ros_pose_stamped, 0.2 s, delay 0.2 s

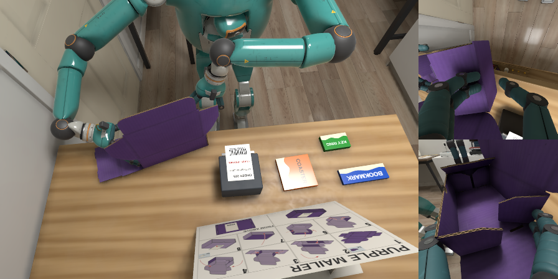R 536 -304 38, 2 91 -41, 100 -1 1, 126, tips 0 -82 141, 12 82 142, -12 81 143. L 466 -88 80, 17 -32 -93, -7 94 -34, 31, tips 0 27 146, 12 -22 142, -12 -19 142. Base. Camera 921 -19 789, -45 -6 -89, 1 100 -8
right_pose: {position: {x: 0.5357, y: -0.3037, z: 0.0376}, orientation: {x: -0.597, y: -0.592, z: -0.389, w: 0.378}}
right_gripper: {position: 0.1261}
right_thumb: {thumb_x: 0.0000, thumb_y: -0.0824, thumb_z: 0.1412}
right_index: {index_x: 0.0115, index_y: 0.0817, index_z: 0.1423}
right_middle: {middle_x: -0.0115, middle_y: 0.0808, middle_z: 0.1428}
left_pose: {position: {x: 0.4658, y: -0.0880, z: 0.0796}, orientation: {x: -0.050, y: 0.981, z: -0.169, w: 0.080}}
left_gripper: {position: 0.0306}
left_thumb: {thumb_x: 0.0000, thumb_y: 0.0274, thumb_z: 0.1458}
left_index: {index_x: 0.0115, index_y: -0.0216, index_z: 0.1421}
left_middle: {middle_x: -0.0115, middle_y: -0.0189, middle_z: 0.1421}
base: {forward: 0.0000, left: 0.0000, turn_left: 0.000}

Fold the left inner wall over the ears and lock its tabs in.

right_pose: {position: {x: 0.5386, y: -0.3051, z: 0.0340}, orientation: {x: -0.599, y: -0.590, z: -0.385, w: 0.381}}
right_thumb: {thumb_x: 0.0000, thumb_y: -0.0825, thumb_z: 0.1414}
right_index: {index_x: 0.0115, index_y: 0.0516, index_z: 0.1514}
right_middle: {middle_x: -0.0115, middle_y: 0.0812, middle_z: 0.1430}
left_pose: {position: {x: 0.4690, y: -0.0891, z: 0.0777}, orientation: {x: -0.049, y: 0.980, z: -0.177, w: 0.076}}
left_gripper: {position: 0.0509}
left_thumb: {thumb_x: 0.0000, thumb_y: 0.0279, thumb_z: 0.1453}
left_index: {index_x: 0.0115, index_y: -0.0287, index_z: 0.1487}
left_middle: {middle_x: -0.0115, middle_y: -0.0504, middle_z: 0.1499}
base: {forward: 0.0004, left: -0.0003, turn_left: 0.000}
